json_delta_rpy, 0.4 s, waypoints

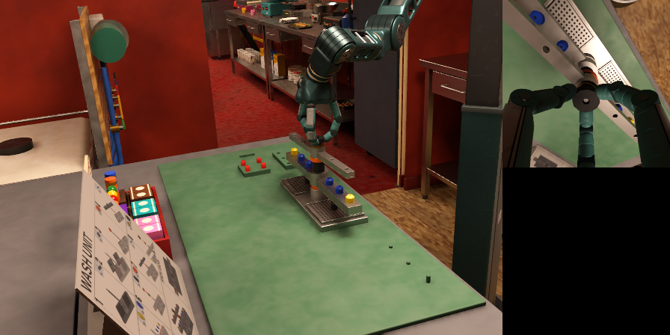R 175 535 1068, 0 1 -100, -94 33 1, 26, tips 0 -22 151, 18 10 150, -19 11 151. Base. Camera -399 1629 1487, 54 -76 -37, -83 -55 -9

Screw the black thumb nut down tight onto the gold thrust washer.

{"arm": {"position": {"x": 0.4, "y": -1.4, "z": 0.8}, "rotation": {"roll": -0.3, "pitch": -0.3, "yaw": -12.9}, "grip": 0.20, "thumb": {"thumb_x": 0.0, "thumb_y": -2.7, "thumb_z": 0.4}, "index": {"index_x": 1.1, "index_y": 0.0, "index_z": 0.0}, "middle": {"middle_x": -1.2, "middle_y": 0.6, "middle_z": 0.1}}, "base": {"forward": 0.2, "left": 0.0, "turn_left": 0.0}}
